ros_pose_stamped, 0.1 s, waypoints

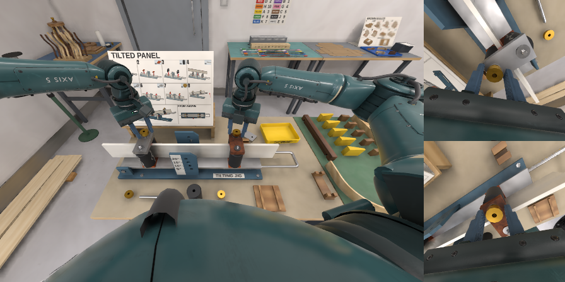R 436 -202 182, 1 1 -100, -55 -83 -1, 37. L 524 125 181, 0 0 -100, -43 90 -1, 37. Base. Head -15 49. Camera 105 -20 550, 64 -17 -75, -26 -97 0
right_pose: {position: {x: 0.4359, y: -0.2018, z: 0.1822}, orientation: {x: -0.957, y: 0.289, z: -0.003, w: 0.004}}
right_gripper: {position: 0.0373}
left_pose: {position: {x: 0.5242, y: 0.1253, z: 0.1809}, orientation: {x: -0.221, y: 0.975, z: -0.003, w: 0.002}}
left_gripper: {position: 0.0373}
base: {forward: 0.0000, left: 0.0000, turn_left: 0.000}
head: {pan: -0.260, tilt: 0.851}

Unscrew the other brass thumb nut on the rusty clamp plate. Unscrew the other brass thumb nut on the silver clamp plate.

right_pose: {position: {x: 0.4360, y: -0.2021, z: 0.1818}, orientation: {x: -0.788, y: 0.615, z: -0.002, w: 0.002}}
right_gripper: {position: 0.0382}
left_pose: {position: {x: 0.5242, y: 0.1245, z: 0.1812}, orientation: {x: 0.145, y: 0.989, z: 0.003, w: 0.002}}
base: {forward: 0.0001, left: 0.0001, turn_left: 0.000}
head: {pan: -0.253, tilt: 0.845}
